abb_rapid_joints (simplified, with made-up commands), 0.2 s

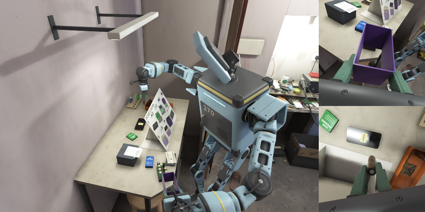R joints 123 94 -101 114 92 -96 32, 336 -509 233, 1 1 -100, -21 -98 -1, 17. L joints 81 38 -73 56 -46 87 -100, 530 207 143, -27 -82 -50, -95 32 -1, 59. Torso joints 487. Base. Camera 833 641 973, -40 -73 -55, -87 49 -1
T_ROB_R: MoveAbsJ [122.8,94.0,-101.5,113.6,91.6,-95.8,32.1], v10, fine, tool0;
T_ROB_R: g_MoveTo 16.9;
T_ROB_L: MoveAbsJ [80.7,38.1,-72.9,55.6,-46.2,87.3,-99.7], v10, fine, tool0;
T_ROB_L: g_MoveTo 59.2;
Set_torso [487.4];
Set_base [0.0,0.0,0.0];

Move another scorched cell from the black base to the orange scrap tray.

T_ROB_R: MoveAbsJ [125.5,101.8,-101.6,113.4,89.7,-98.4,31.2], v300, fine, tool0;
T_ROB_R: g_MoveTo 8.9;
T_ROB_L: MoveAbsJ [81.1,38.5,-72.7,56.4,-46.2,87.2,-99.2], v20, fine, tool0;
T_ROB_L: g_MoveTo 50.0;
Set_torso [485.3];
Set_base [0.1,0.0,0.0];
